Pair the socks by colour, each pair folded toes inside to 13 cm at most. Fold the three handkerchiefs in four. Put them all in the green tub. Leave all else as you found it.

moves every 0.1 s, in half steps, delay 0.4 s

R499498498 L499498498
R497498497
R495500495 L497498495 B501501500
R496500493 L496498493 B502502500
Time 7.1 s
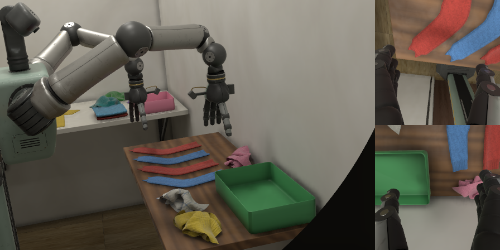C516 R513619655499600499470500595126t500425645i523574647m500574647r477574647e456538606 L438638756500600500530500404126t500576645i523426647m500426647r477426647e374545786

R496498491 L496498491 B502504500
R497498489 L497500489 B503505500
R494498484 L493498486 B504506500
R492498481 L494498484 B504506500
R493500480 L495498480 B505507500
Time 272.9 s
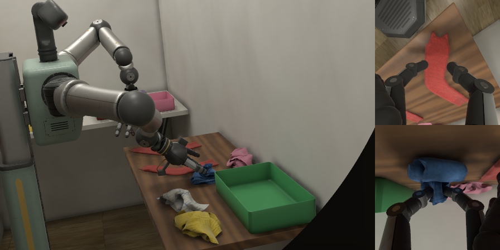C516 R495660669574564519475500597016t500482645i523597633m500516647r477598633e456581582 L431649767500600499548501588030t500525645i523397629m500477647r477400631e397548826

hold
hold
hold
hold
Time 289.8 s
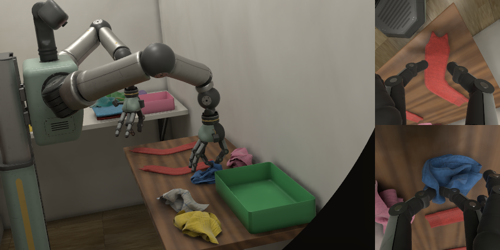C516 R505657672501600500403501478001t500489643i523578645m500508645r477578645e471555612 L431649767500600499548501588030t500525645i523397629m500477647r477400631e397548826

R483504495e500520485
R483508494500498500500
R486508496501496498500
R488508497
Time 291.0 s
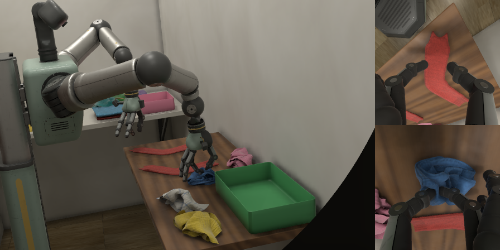C516 R497662669508600503405508471001t500489643i523578645m500508645r477578645e469559605 L431649767500600499548501588030t500525645i523397629m500477647r477400631e397548826

R495504497
R493504496499500502500
R492506498
R492506498499500504500
R492506498
R494506498
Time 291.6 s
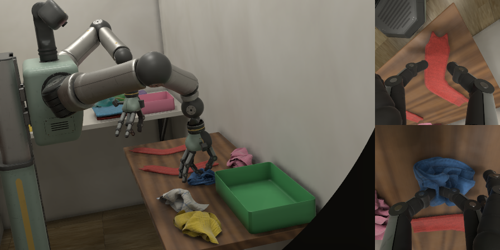C516 R496663669507600503405508471001t500489643i523578645m500508645r477578645e469560604 L431649767500600499548501588030t500525645i523397629m500477647r477400631e397548826

R494506498499500502500
hold
hold
R497504497
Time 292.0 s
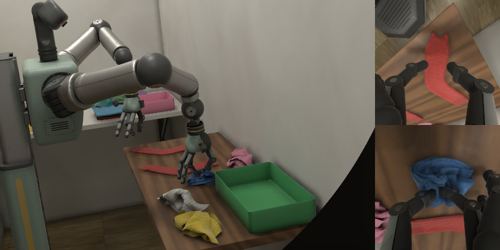C516 R495664669505600502405506471001t500489643i523578645m500508645r477578645e469560605 L431649767500600499548501588030t500525645i523397629m500477647r477400631e397548826

hold
hold
R498498499500500500500
hold
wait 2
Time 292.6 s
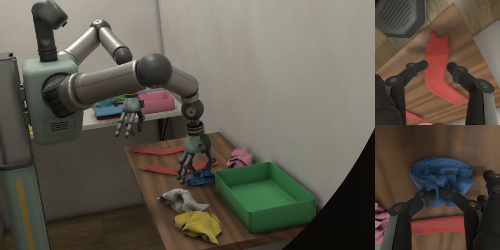C516 R495664668505600502405505471001t500489643i523578645m500508645r477578645e469560604 L431649767500600499548501588030t500525645i523397629m500477647r477400631e397548826

R498498499
hold
hold
hold
hold
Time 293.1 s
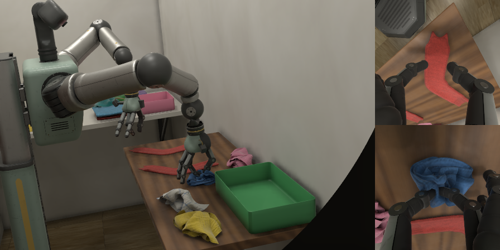C516 R495663669505600502405505471001t500489643i523578645m500508645r477578645e469560604 L431649767500600499548501588030t500525645i523397629m500477647r477400631e397548826

Rt500504499i500502499m500493497r500503499
Rt500500501i500512494m500499499r500512494
Rt500496501i500519489m500505501r500521487
Rt500495502i500517488m500506502
Rt500495502i500512491m500506502r500513490
Ri500508493r500507494
R498502499t500494501i500505496m500506501
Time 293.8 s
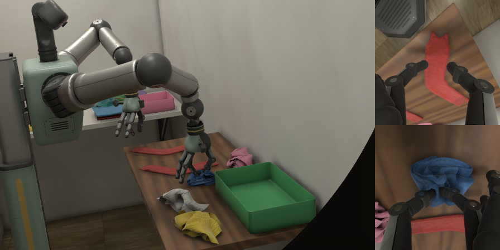C516 R495663669505600502405505471003t500488644i523589639m500509645r477589639e469560604 L431649767500600499548501588030t500525645i523397629m500477647r477400631e397548826

R497506497t500493501m500506501
R497506497
hold
Rt500494501m500505500
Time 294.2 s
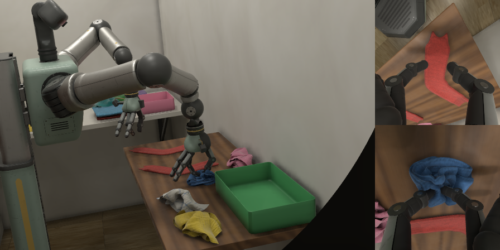C516 R495663669505600502405505471011t500485645i523602630m500514646r477602630e469560604 L431649767500600499548501588030t500525645i523397629m500477647r477400631e397548826

R499500498498500501500
R497498497t500493501m500506500
R494496498500500500500t500493501m500506501
R494496498
